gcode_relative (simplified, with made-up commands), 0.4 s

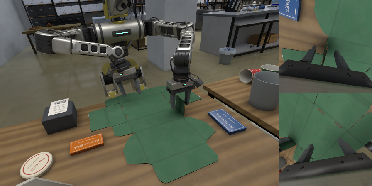R 411 -60 63, 33 15 -93, -61 -72 -33, 81. L 580 114 46, 5 -1 -100, 0 -100 1, 60. Base. Camera 1047 -221 448, -82 26 -51, 35 94 -8

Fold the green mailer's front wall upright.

T1 G91 G1 X-35.7 Y-3.5 Z11.1 A8.7 B-6.0 C-21.3 S81.3
